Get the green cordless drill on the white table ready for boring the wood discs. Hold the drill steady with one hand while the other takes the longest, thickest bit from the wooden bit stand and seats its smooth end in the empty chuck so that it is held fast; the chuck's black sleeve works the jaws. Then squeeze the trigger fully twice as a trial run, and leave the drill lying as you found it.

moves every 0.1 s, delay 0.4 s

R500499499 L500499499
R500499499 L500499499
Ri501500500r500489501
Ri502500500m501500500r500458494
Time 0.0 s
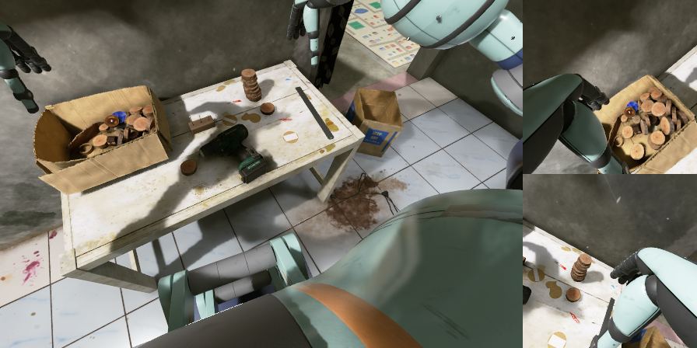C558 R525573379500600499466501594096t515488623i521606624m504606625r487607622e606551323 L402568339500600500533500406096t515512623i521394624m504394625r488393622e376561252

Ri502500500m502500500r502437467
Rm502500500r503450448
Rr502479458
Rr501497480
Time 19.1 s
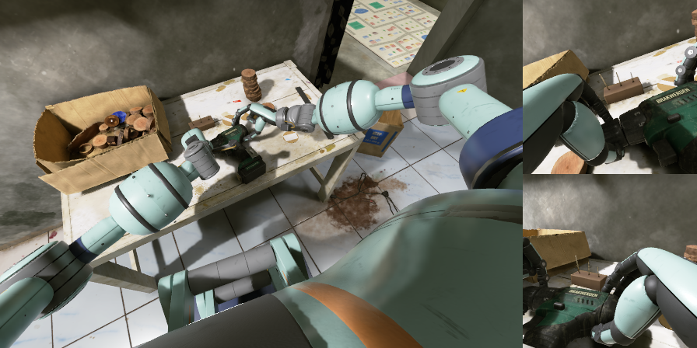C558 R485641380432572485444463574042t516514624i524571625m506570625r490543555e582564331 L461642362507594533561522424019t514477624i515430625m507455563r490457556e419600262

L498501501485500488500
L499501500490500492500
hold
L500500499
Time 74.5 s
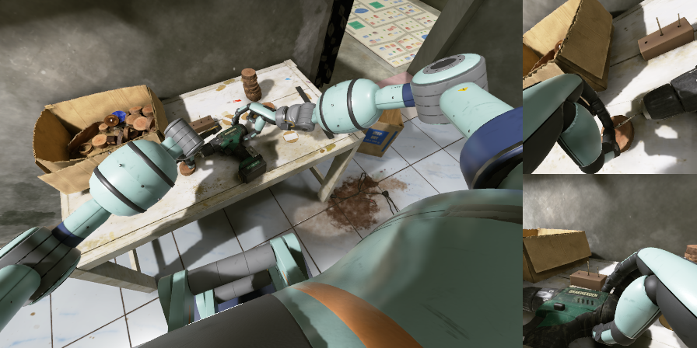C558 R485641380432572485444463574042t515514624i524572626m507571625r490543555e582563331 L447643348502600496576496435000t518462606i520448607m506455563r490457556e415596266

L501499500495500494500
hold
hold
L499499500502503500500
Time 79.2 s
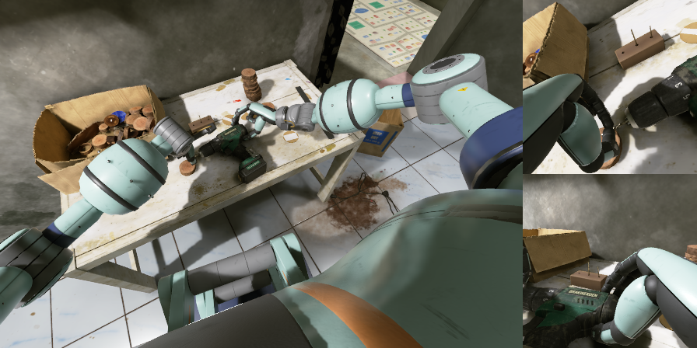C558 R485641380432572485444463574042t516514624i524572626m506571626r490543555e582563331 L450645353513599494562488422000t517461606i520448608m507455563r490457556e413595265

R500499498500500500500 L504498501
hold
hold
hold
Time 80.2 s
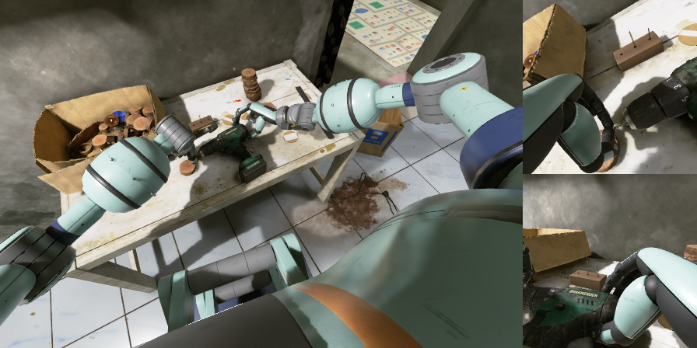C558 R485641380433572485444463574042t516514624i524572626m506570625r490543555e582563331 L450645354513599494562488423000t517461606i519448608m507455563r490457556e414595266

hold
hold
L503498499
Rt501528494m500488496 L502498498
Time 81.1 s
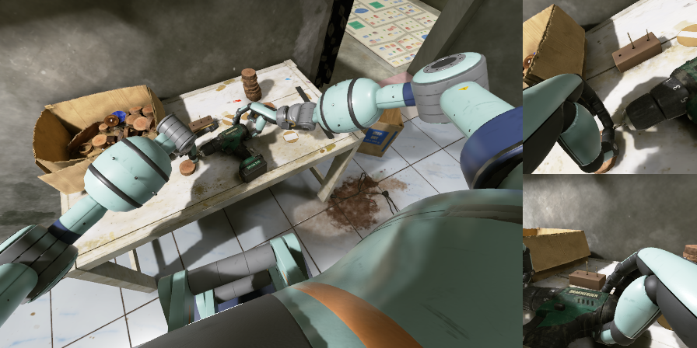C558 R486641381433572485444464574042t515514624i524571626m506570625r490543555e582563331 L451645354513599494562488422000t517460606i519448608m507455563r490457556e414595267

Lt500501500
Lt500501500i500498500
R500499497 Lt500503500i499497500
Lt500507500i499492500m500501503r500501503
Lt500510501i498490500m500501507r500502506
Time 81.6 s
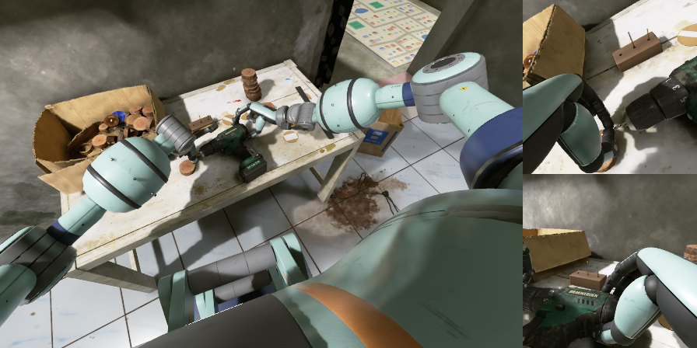C558 R485641380433572485444463574042t515514624i524572626m506571626r490543555e582563331 L451645354513599495562488422000t517462607i519448608m507455563r490457556e414595266

Lt500507501m500501508r500503507
Lt500503500m500500506r500502506
Lt501500499i500498499m500500504r500501504
Lm500500503
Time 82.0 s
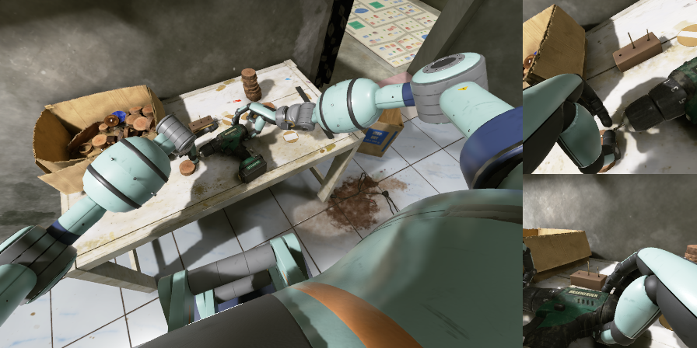C558 R485641380433572485444463574042t515514624i524572626m506571626r490543555e582563331 L451644354513599494562488422000t517465607i519444608m507456563r490457557e414595266

hold
Lr500500501
hold
hold
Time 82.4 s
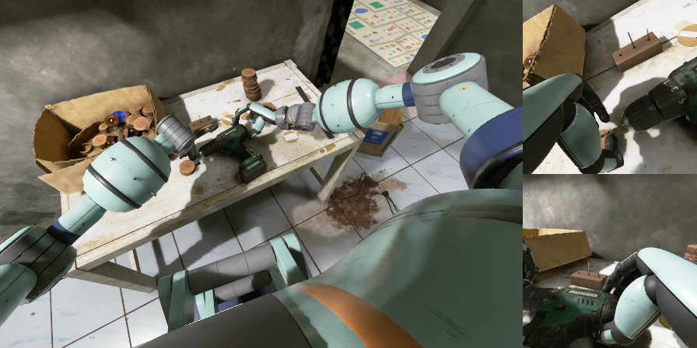C558 R485641380433572485444464574042t515514624i524572626m506571626r490543555e582563331 L451645354513599494562488422010t518471606i518435608m507457573r490460565e414595267

L501495499t499504500i499497500
L501490499500500499500t499507500i499493500
L501484500t499510500i499490500
L502479502500500497500t499511502i499489501
L506478505500499493500t498511506i498489506
L508480507500498490500t499511511i499491510
L511485510500498488500t499510513i499490514
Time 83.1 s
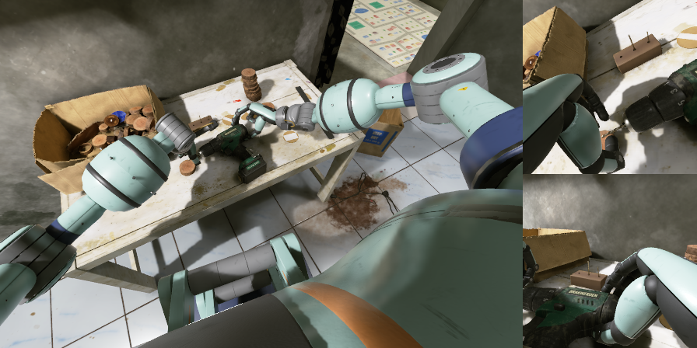C558 R485641380433572485444463574042t515514624i524572626m506571626r490543555e582563331 L451643354513599494562487422015t517474606i517432608m507457574r490460566e414594267

L512491512500498488500t500509511i500491511
L510495510500499490500t501510506i500491506
L506498507500499494500t503511503i501490502
L503499503500499497500t501510501i500490500
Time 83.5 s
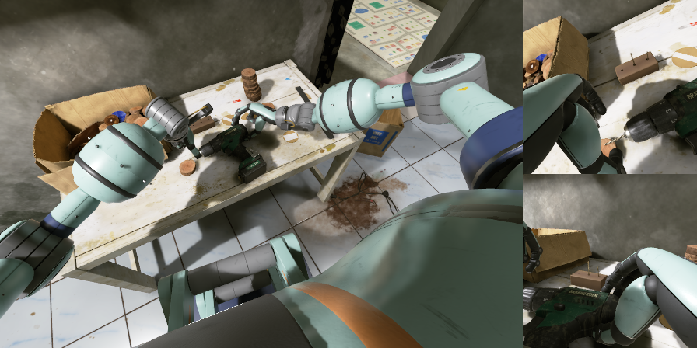C558 R485641380433572485444463574042t515514624i524572626m506571626r490543555e582563331 L453634356522597495561482423036t515488613i515417614m507457574r490460566e414592269

L502499500500500499500t501509499i501491498
Lt498507499i500495499
hold
hold
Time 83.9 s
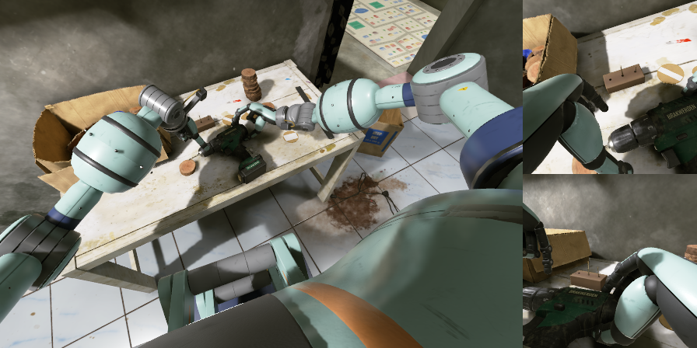C558 R485641380433572485444463574042t515514624i524572626m506571626r490543555e582563331 L458632361536593495560473425057t516502624i515403625m507457574r490460566e416592271

Lt499501500
hold
hold
hold
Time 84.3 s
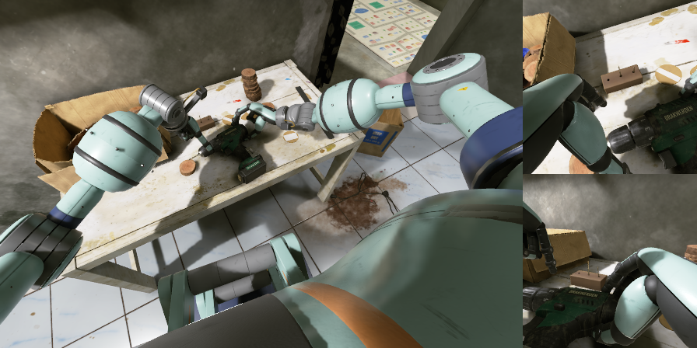C558 R485641380433572485444463574042t515514624i524572626m506571626r490543555e582563331 L458632362537593495560472425069t516511623i515396624m507457574r490460566e417592271

hold
hold
hold
hold
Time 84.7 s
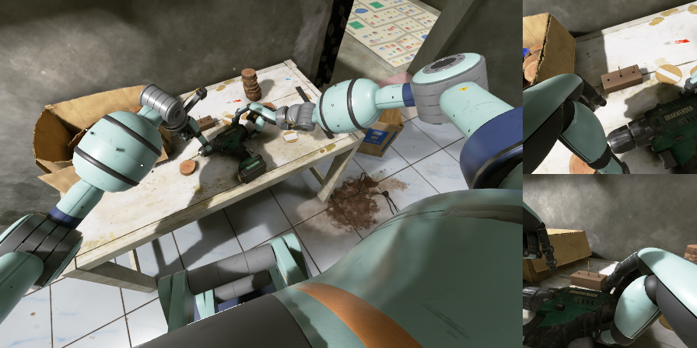C558 R485641380433572485444463574042t515514624i524572626m506571626r490543555e582563331 L458632362537593495560472425072t515512623i515395624m507457574r490460566e417592271

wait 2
L500500499t500497501i500509502
L500502499499500499500t500493502i500512502
L500504500497500498500t500490501i500513501
L500506501496500497500t500489501i500511500
L500507501496500497500t500490500i500510500
L500508501496500497500t500490500i500510500
L501508501496500497500t500490500i500510500
L501507501496499497500t500490500i500504500e507494509
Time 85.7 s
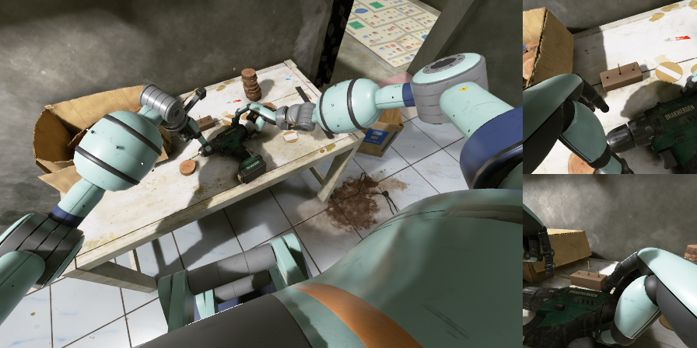C558 R485641380433572485444463574042t515514624i524572626m506571626r490543555e582563331 L458633362539592493559469425059t515506625i515407626m507457574r490460566e417592271

L501505500496499496500t500491500i500504500
L501505499496500496500t500500499i500504500
L502505499495500497500t501493499i501513498m500500498r500500498
L502504499495500497500t500501500i499500500m500500501r500499500
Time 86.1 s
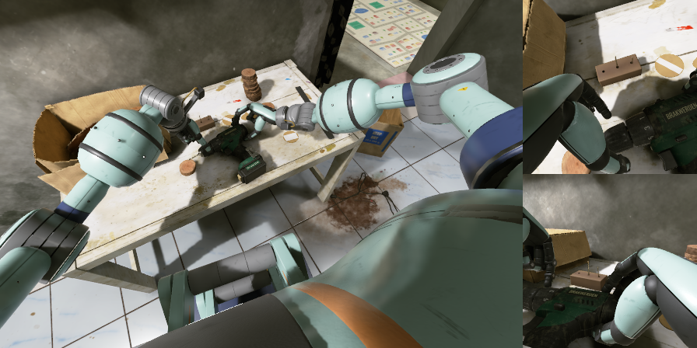C558 R485641380433572485444463574042t515514624i524572626m506571626r490543555e582563331 L458637363543589487557462428039t515493625i515420626m507457574r490460566e419592273

L502503499495500496500t500497500r500500501
L501503498495500496500r500500501
L501502499495500496500i500498500
L501501499495500496500
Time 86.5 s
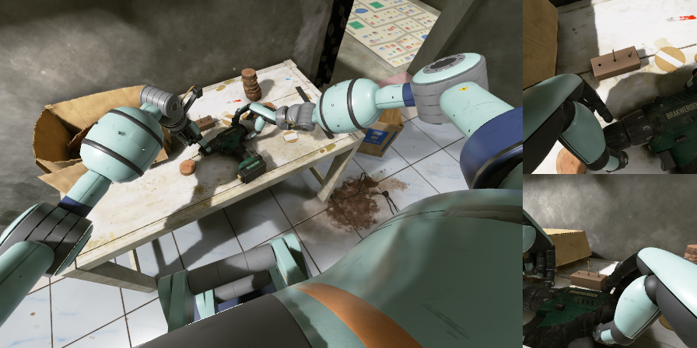C558 R485641380433572485444463574042t515514624i524572626m506571626r490543555e582563331 L459639363549585480555453431026t516484624i516430625m507457573r490460565e421590275

L501500498496500496500
L500500498497500498500
hold
L500499498500500500500
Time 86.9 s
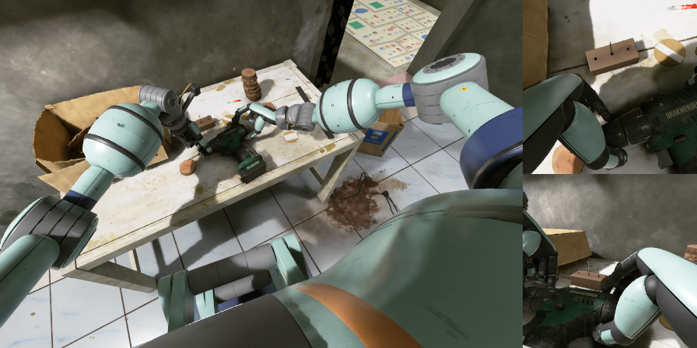C558 R485641380433572485444463574042t515514624i524572626m506571626r490543555e582563331 L460641363553581475552445435028t515483624i515424626m507457575r490460566e423589277

L500499498t499498500i500502500
Lt499495500i500506500
Lt500495500
Lt500496500i500506500
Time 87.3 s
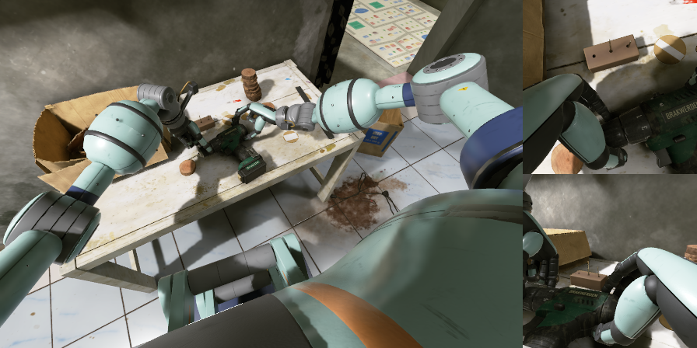C558 R485641380433572485444463574042t515514624i524572626m506571626r490543555e582563331 L460641363556577471550440438028t515483624i515424625m507457575r490460566e424588279

Lt500496500i500506500
Li501505499m500500499
Lt501487497i502514496m500500497r500500498
Lt502477494i503522493r500500497
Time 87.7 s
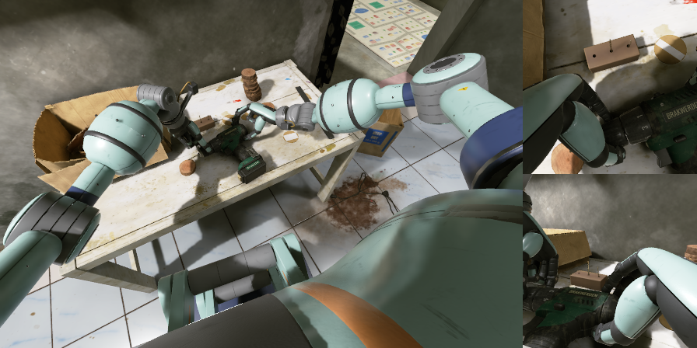C558 R485641380433572485444463574042t515514624i524572626m506571626r490543555e582563331 L460641363556577471550440438021t515479624i515429626m507457575r490460566e424588279

Lt502475493i503524492m500500497r500500497
Lt503474492i504525491m500500497r500500497
Lm500500497r500500497
Lm500500497r500500497
Lm500500497r500500497
hold
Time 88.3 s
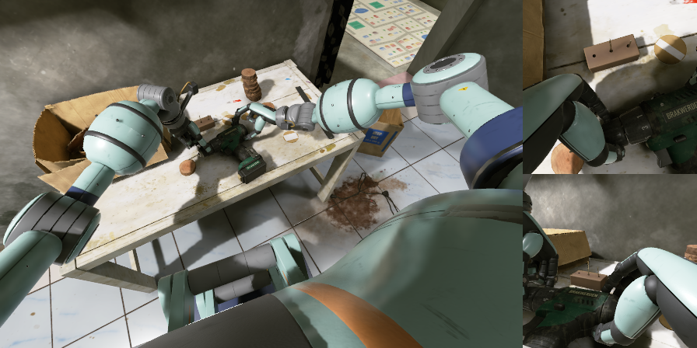C558 R485641380433572485444463574042t515514624i524572626m506571626r490543555e582563331 L460641363556577471550440438018t515477624i515431625m507457572r490460564e424588279

L501497499503500502500m500500497r500499497
L502497498507500505500
L503497497513500510500
L503496496518500514500m500499498r500499499
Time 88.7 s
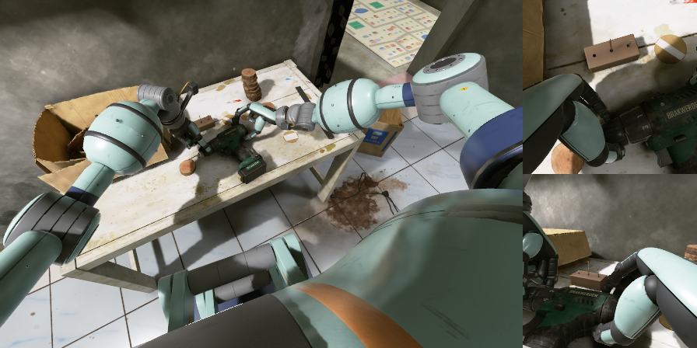C558 R485641380433572485444463574042t515514624i524572626m506571626r490543555e582563331 L460642362556577471550440438018t515477624i516431625m507457568r490460560e424588279

L503497496521500516500
L504497496523500518500
L504497495524500519500
L504498495524501518500e499510487
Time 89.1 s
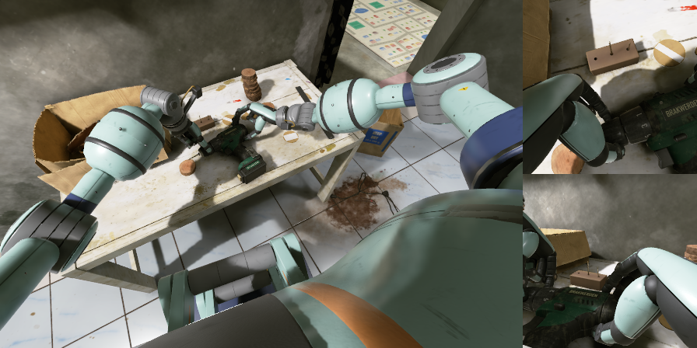C558 R485641380433572485444463574042t515514624i524572626m506571626r490543555e582563331 L460641362552582477554448434017t515476624i516431625m507457565r490459557e422591275

L504499495525501519500e501510488
L504499495524500519500e506511489
L504499495522500517500e508511491
L504499496520500515500e509508494
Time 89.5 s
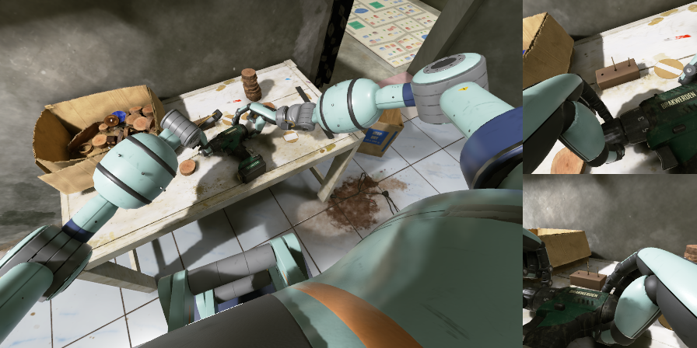C558 R485641380433572485444463574042t515514624i524572626m506571626r490543555e582563331 L460641362525596510563492423018t515476624i516431625m507456563r490458556e419597267

L503499497516500512500
L502499498510500508500t502481495i502520494m500499500r500499500
L501498499505500504500t501493499i501507499m500499500r500499500
Lt500501500i501500500m500501500r500501500
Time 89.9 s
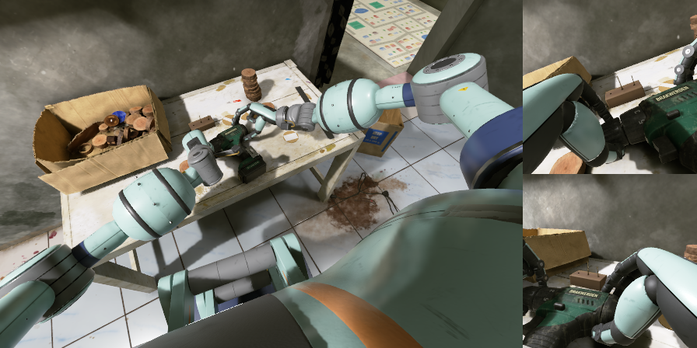C558 R485641380433572485444463574042t515514624i524572626m506571626r490543555e582563331 L461641361501592539560531426018t515476624i516431625m507456563r490458556e420602260

Li500499500m500501500r500501500
Li500499500
Lt501499500i500499500
Lt501501500i500497500
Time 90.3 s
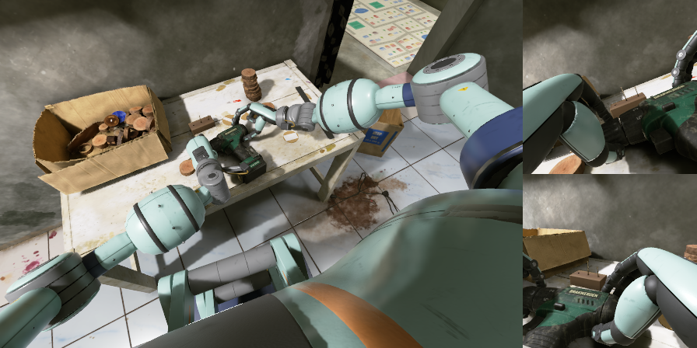C558 R485641380433572485444463574042t515514624i524572626m506571626r490543555e582563331 L461642361488582556553553434019t515477624i515431625m507455563r490457556e422604258

Lt501503500i500496500
hold
hold
Lm500500504r500501503
L500499500497500497500m500500506r500501505
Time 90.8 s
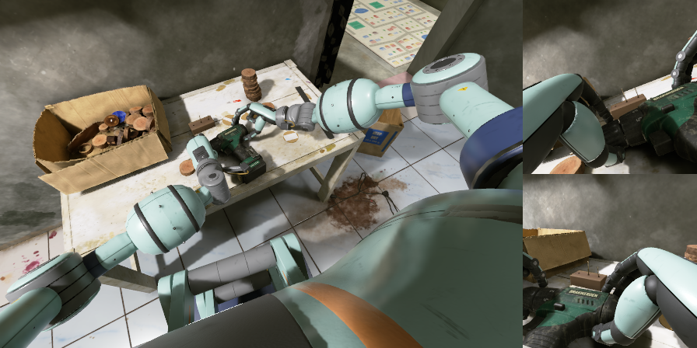C558 R485641380433572485444463574042t515514624i524572626m506571626r490543555e582563331 L461641361488581557553554435023t514480624i516428626m507456563r490458556e422604259

L499499501492500494500m500501507r500502506
L497498502485500489500i499499500m500500506r500501506
L497498503479500484500m500500505e495489513
L496498503476500481500r500500503
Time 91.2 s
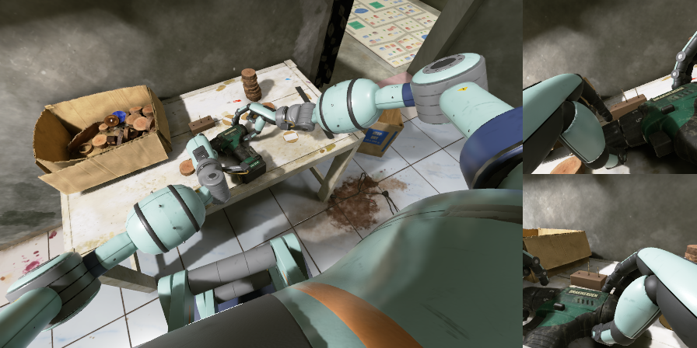C558 R485641380433572485444463574042t515514624i524572626m506571626r490543555e582563331 L461641361488582556553553434027t515482624i516425626m507456565r490459558e422604259

L496498503475500480500
L497499503474500480500e501482522
L497499503474500480500
L497499503476500481500
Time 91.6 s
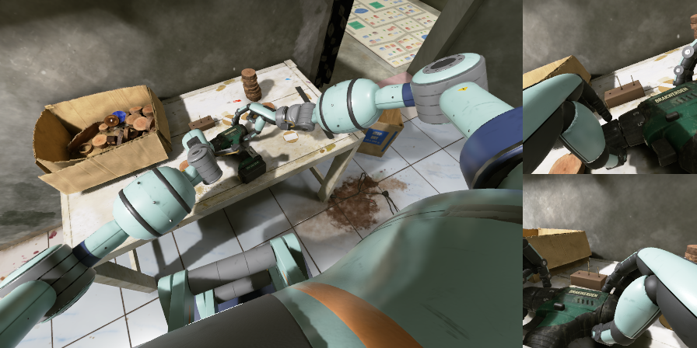C558 R485641380433572485444463574042t515514624i524572626m506571626r490543555e582563332 L461641362505594534561524424027t515483624i515424626m507457573r490460565e420602261

L498500502477500482500
L500500501483500486500
L500500499490500491500t500498500i500502500
L500499499495500496500t500495500i500506500
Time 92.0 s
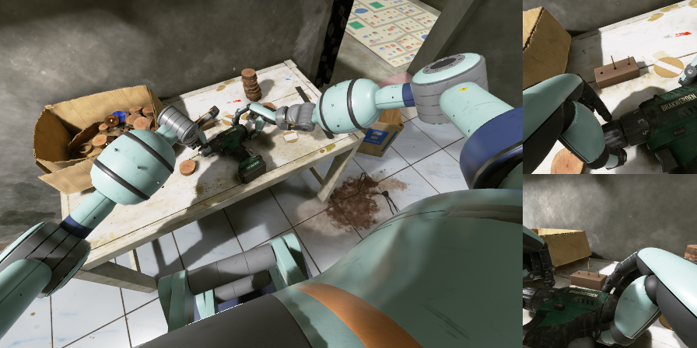C558 R485641380433572485444463574042t515514624i524572626m506571626r490543555e582563331 L460641362535594498561476424027t515483624i515424626m507456574r490460566e419595269

L500499499498500499500t500495500
Lt500495500i500506500
Lt500496500i500501500
Lt500497499i501506499
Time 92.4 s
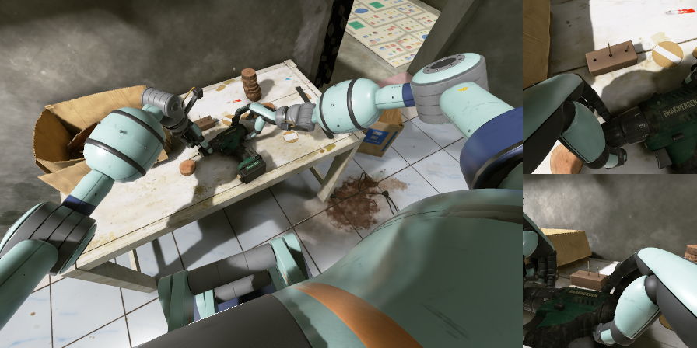C558 R485641380433572485444463574042t515514624i524572626m506571626r490543555e582563331 L460641362551583478554449433026t515482624i515425626m507456574r490460566e422590275

Lt501487497i502516496m500500498r500499498
Lt502478494i504525492m500500497r500500497
L500498498t502475493i504526491m500500497r500500497
Li504526491m500500497r500500497
Lm500500497r500500497
Lm500500497r500500497
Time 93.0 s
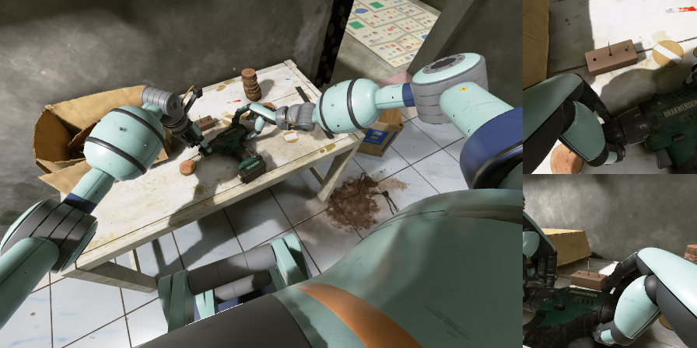C558 R485641380433572485444463574042t515514624i524572626m506571626r490543555e582563331 L460641363552582477553448433019t515477624i515430626m507456573r490460565e423590276

Lm500500497r500499497
hold
Lm500500497r500499498
hold
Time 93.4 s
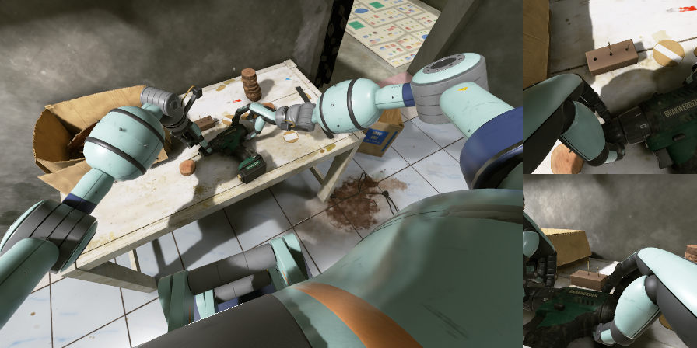C558 R485641380433572485444464574042t515514624i524572626m506571626r490543555e582563331 L460641362552582477553448433018t516476624i516431625m507456569r490460561e423590276

Lm500500497r500499498
hold
Lt502475492m500499499r500499499
hold
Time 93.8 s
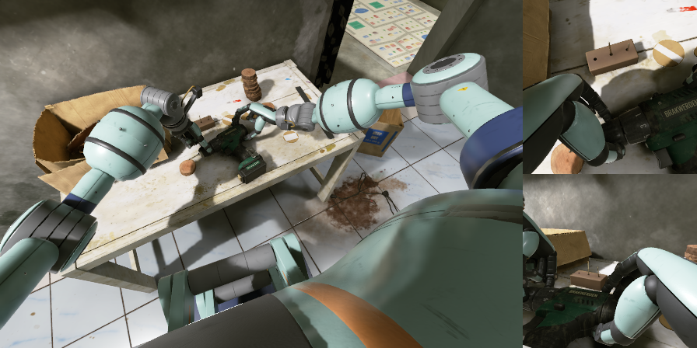C558 R485641380433572485444464574042t515514624i524572626m506571626r490543555e582563331 L460641362552582477553448433018t516476624i516431625m507456566r490459558e423590276

hold
L500497498505500503500
L501497497510500507500
L501497496515500512500
L502497496520500517500
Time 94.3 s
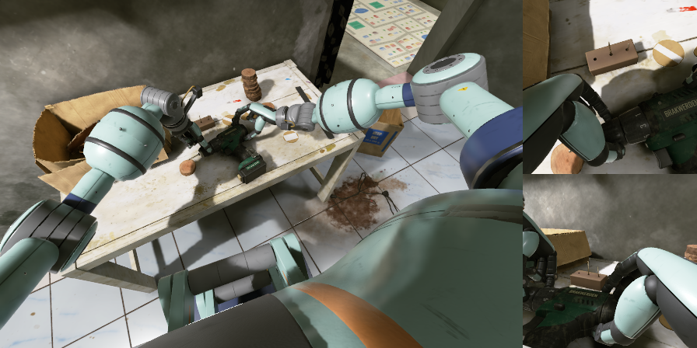C558 R485641380433572485444464574042t515514624i524572626m506571626r490543555e582563331 L460641362552582477553448433018t516476624i516430625m507455563r490457556e423590276

L503497495524500519500
L503498494526500520500e496512484
L503498494526500520500e499512486
L503499495526500520500e505512487
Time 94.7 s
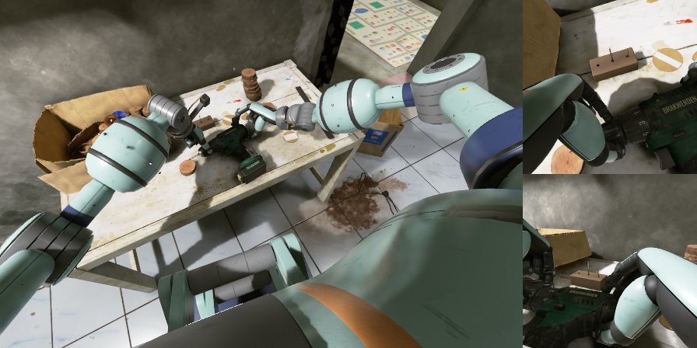C558 R485641380433572485444463574042t515514624i524572626m506571626r490543555e582563331 L460641362540592492559468426018t516476624i516431625m507455563r490457556e420593272

L503499495525500520500e508512489
L503499495523500518500e509510492
L503499496518501514500
L502498498512501509500t502481495i502520494
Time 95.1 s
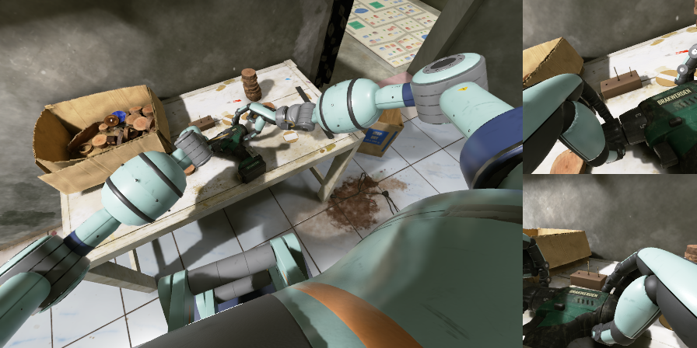C558 R485641380433572485444463574042t515514624i524572626m506571626r490543555e582563331 L461641361511595528562516423018t516476624i516431625m507455563r490457556e418599264

L501498499506500505500t500493499i500507499
Lt499500500i500499500
L500498499501500500500t500501500
L500498499i500499500
